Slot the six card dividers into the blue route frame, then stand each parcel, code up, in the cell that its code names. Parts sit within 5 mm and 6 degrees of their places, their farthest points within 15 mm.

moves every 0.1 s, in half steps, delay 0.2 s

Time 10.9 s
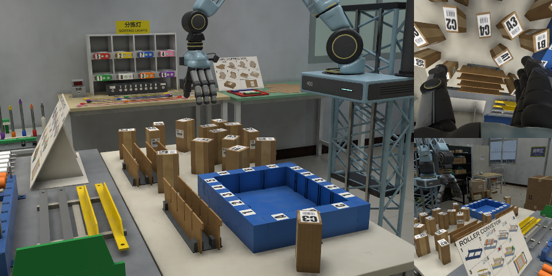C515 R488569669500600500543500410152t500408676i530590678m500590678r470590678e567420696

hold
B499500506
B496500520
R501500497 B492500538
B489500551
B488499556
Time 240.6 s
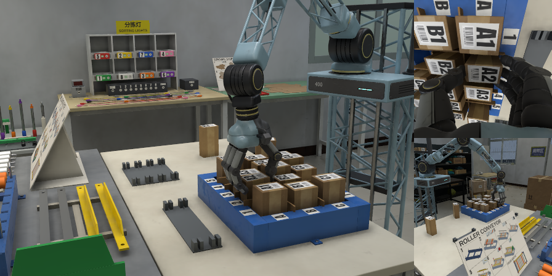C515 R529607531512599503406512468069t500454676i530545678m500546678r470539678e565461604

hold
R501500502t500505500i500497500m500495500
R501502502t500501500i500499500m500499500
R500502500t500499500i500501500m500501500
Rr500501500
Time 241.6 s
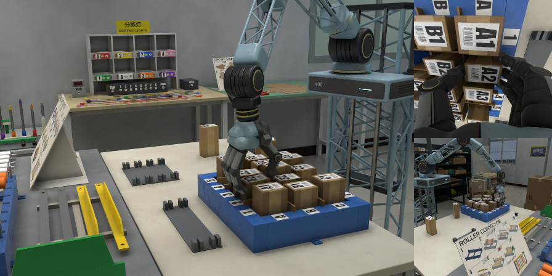C515 R529607531511599503406512468073t500452676i530546678m500548678r470541677e565461603

R499444503t500495500i500504500m500504500r500507500
R501428506t500494500r500509501
R505430524500502500500t500496500m500502500
R512444550501506502500i500501500m500499500
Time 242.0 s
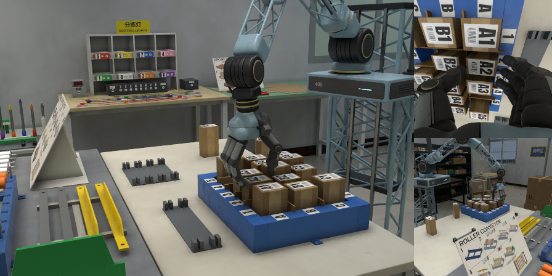C515 R529599532511599503406512468079t500449676i530550678m500551678r470545678e566457605

R518466585501510502500
R523482614499512503500
R526492632499514503500e519430573
R529494638500514504500e521434574
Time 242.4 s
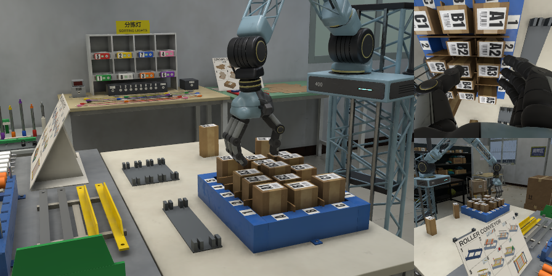C515 R532590544510599502404510472083t500446676i530551678m500552678r470551678e571445613

R529494640502514504500e526438570
R529494640502514504500e531444567
R529494640501516502500e532448564
R531496639501516502500e532452564
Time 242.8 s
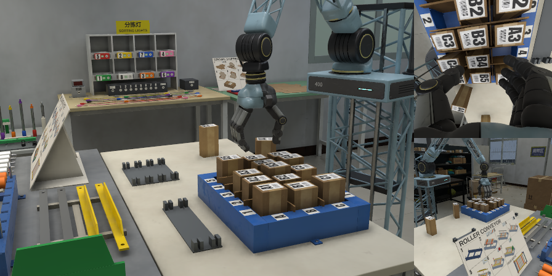C515 R537589569507600501402507481082t500446676i530551678m500552678r470551678e576431628

R530494637502514504500
R529496638502514504500
R528496636502514504500
R528500631502514504500
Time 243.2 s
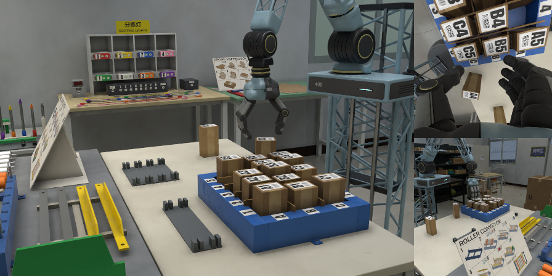C515 R544587601504600500400504493082t500446676i530551678m500552678r470551678e583421642

R525502617502512504500
R523504600501512502500
R517506579503508501500
R513510561503506501500
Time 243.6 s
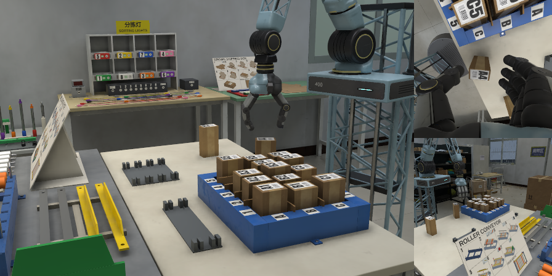C515 R549587627501600499400501502082t500446676i530551678m500552678r470551678e588414654

R506518535
R503526514
R499528503
R500524500
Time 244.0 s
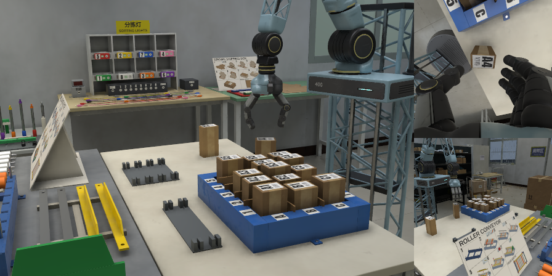C515 R551590638500600500400500506082t500446676i530551678m500552678r470551678e588413659

R500514500500502500500
hold
R500500500
hold
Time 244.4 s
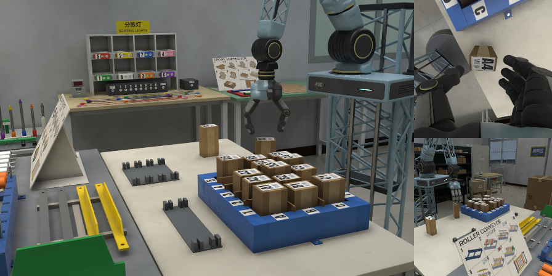C515 R551595638500600500400500507082t500446676i530551678m500552678r470551678e584416656

hold
R500510500501500502500
R500520500
R500534500
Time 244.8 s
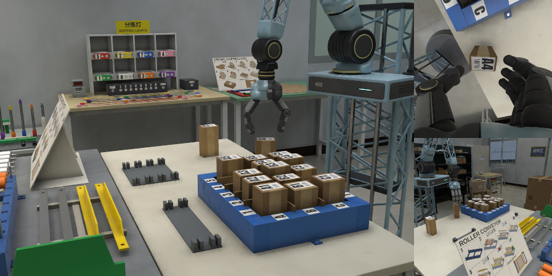C515 R551595638500600500400500507082t500446676i530551678m500552678r470551678e584416656

R498540501
R501542502
R500538500t500502500i500498500m500498500r500498500
R500528500t500505500i500495500m500495500r500495500
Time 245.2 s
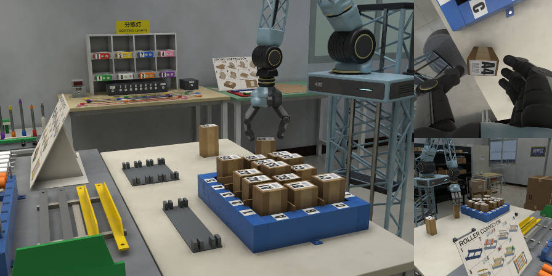C515 R551602638500600500400500507082t500446676i530551678m500552678r470551678e578420652

R500520500
Rt500505500i500495500m500495500r500495500
Rt500505500i500495500m500495500r500495500
Rt500505500i500495500m500495500
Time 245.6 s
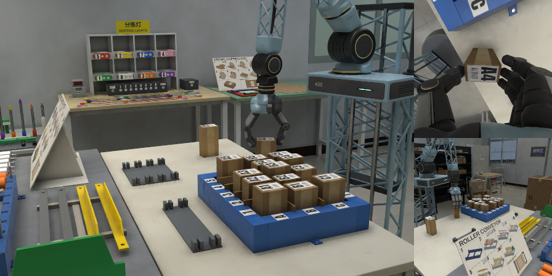C515 R551607638500600500400500507075t500450676i530547678m500548678r470547678e572425649

Rt500502500i500499500m500499500r500499500
Rt500505499i500499499m500498499r500499499
R500500500t500509499i500497500m500495499r500497499
Rt500510499i500496500
Rt500510499i500494500m500492500r500496500
Rt500510499i500493499m500491499r500496500
hold
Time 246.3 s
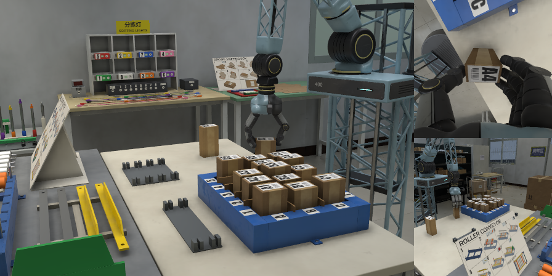C515 R551607638500600500400500507069t500453676i530544678m500546678r470542678e572425648

hold
R500486500
R500468500
R499436498t500509499i500495500m500492499
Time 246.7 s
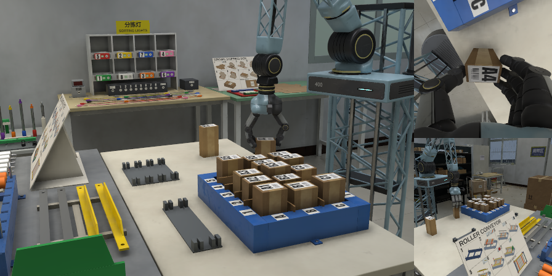C515 R551607638500600500400500507068t500454676i530544678m500546678r470538678e572425648

R496410493502498499500t500508499
R491388482
R487380470502496499500m500493499
R478382451499492498500r500501500e588456546
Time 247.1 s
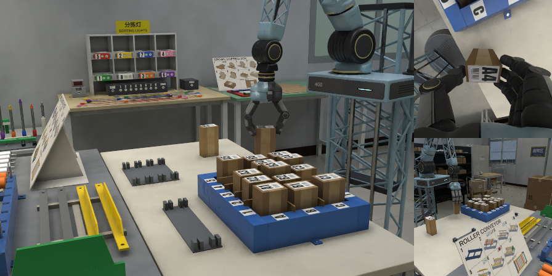C515 R551593637500600501400500506068t500454676i530544678m500546678r470538678e583417654

R470388435500488496500
R457406414500486496500
R453426396500484496500
R449450385500482496500
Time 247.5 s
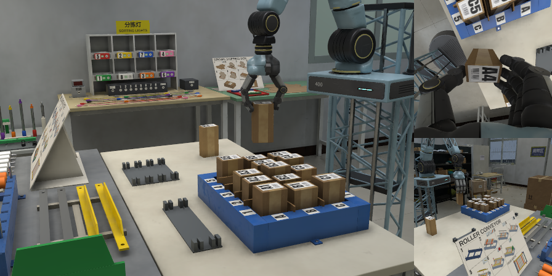C515 R546569626501600501400501500069t500454676i530544678m500546678r470538678e602407663

R445466380500482496500
R445482376500482496500
R444492374501480497500
R445498377499480498500
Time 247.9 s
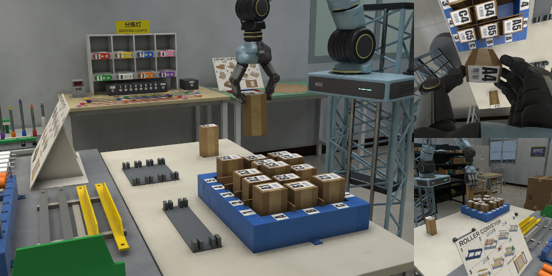C515 R536559602504600502401504488069t500454676i530544678m500546678r470539678e598409657

R447498381499482498500
R452500394499484498500
R459504409499486498500
R469508428499488498500
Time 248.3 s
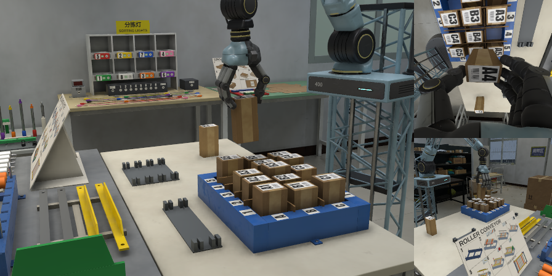C515 R525558577506600503404507474069t500454676i530544678m500546678r470539678e585418644

R476510447499492498500
R485518470498496501500
R494526487498498501500
R501526497
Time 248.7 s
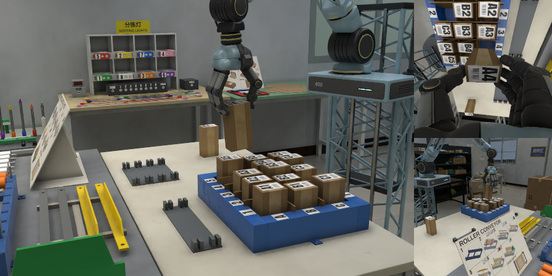C515 R519560564507600504406508468069t500454676i530544678m500546678r470539678e577427634

R500522500e488510499
R500514500e492506502
Re496502502
hold
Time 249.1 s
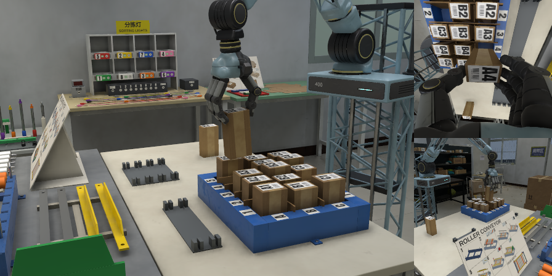C515 R518566562507600504406508467069t500454676i530544678m500546678r470539678e574430632

hold
R500514500
R500532500498502501500
R502560499
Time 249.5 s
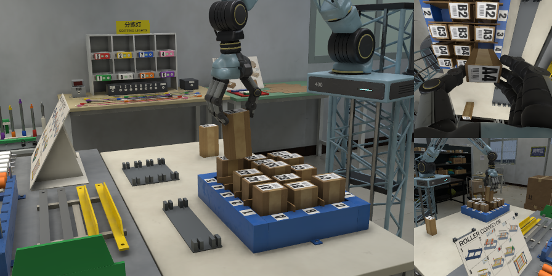C515 R518566562507600503406508467069t500454676i530544678m500546678r470539678e574430633

R500582500
R500596500
R500596500
R503588501
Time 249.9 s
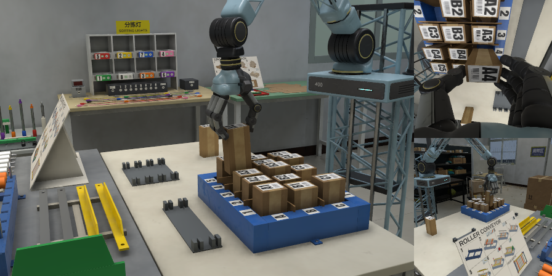C515 R518580562507600503406507468069t500454676i530544678m500546678r470539678e570435629

R501580502
R501562502
R501546502
R500528500
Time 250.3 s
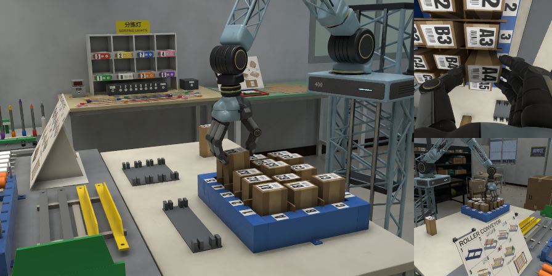C515 R518598562507600503406508467069t500454676i530544678m500546678r470539678e564444623

R500520500
R499510498
hold
hold
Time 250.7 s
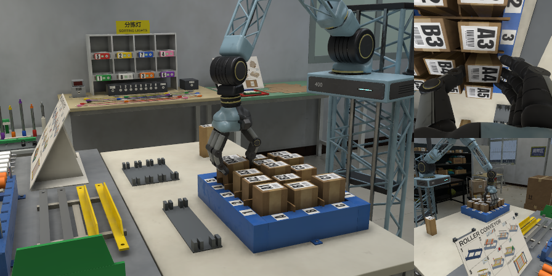C515 R518604562507600503406507468069t500454676i530544678m500546678r470539678e562448620

R501498502
Rt500506499i500495499m500494500
R500500500t500502500i500498500m500498500
R500502500t500499500i500501500m500501500
Rr500501500
Rt500499500i500501500m500501500r500502500
